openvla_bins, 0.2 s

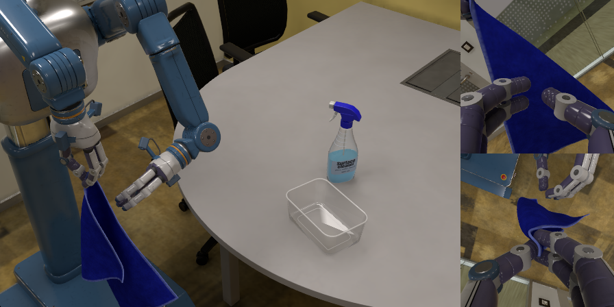R -280 46 1089, 5 77 63, 94 18 -30, 0, tips 0 -4 145, 12 4 147, -12 2 147. L -231 104 1198, -70 61 -38, -38 14 92, 12, tips 0 13 141, 12 -15 144, -12 -16 144. Camera 1109, -3 -80 -61

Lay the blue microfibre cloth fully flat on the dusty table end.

128 128 128 128 128 128 0 128 128 128 128 128 128 128 128 128 136 126 137 135 118 133 80 128 128 128 128 128 128 128 128 128
